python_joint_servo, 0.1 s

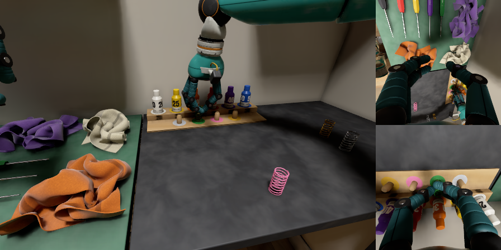R joints 84 48 -61 79 73 -80 -41, 604 -162 52, 15 6 -99, 1 100 6, 5, tips 0 -15 145, 12 -2 144, -12 16 146. L joints 115 73 -89 132 -101 73 84, 445 160 183, 34 -2 -94, 94 -6 34, 30, tips 0 24 145, 12 -24 146, -12 -23 146. Torso joints 432. Base. Head -14 29. Camera 191 -22 234, 85 -22 -48, -25 -97 0
right.servo_j([1.466, 0.832, -1.069, 1.382, 1.275, -1.394, -0.719])
right.gripper.move(0.005)
right.move_thumb(0.000, -0.015, 0.145)
right.move_index(0.012, -0.002, 0.144)
right.move_middle(-0.012, 0.016, 0.146)
left.servo_j([2.007, 1.279, -1.547, 2.310, -1.770, 1.279, 1.459])
left.gripper.move(0.030)
left.move_thumb(0.000, 0.024, 0.145)
left.move_index(0.012, -0.024, 0.146)
left.move_middle(-0.012, -0.023, 0.146)
torso.move(0.432)
base.move(0.000, 0.000, 0.000)
head.move(-0.248, 0.499)

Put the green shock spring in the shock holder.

right.gripper.move(0.003)
right.move_thumb(0.000, -0.015, 0.144)
right.move_middle(-0.012, 0.015, 0.146)
left.move_index(0.012, -0.023, 0.146)
